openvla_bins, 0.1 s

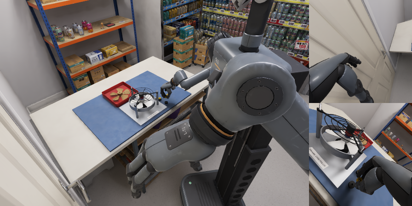R 87 -50 1383, 5 77 64, -83 -32 46, 11, tips 17 33 123, 25 60 124, 6 61 124, -13 42 60. L 24 129 357, 5 76 65, 99 -12 6, 96, tips 17 13 122, 29 -106 123, 6 -107 125, -18 -107 121. Base. Camera 946, -5 -76 -65

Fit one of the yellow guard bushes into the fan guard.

127 113 115 128 122 123 0 128 128 128 128 128 128 128 128 128 128 128 128 128 128 128 128 128 128 255 128 128 128 128 128 128 128 128 128 128 128 128 128 128 128
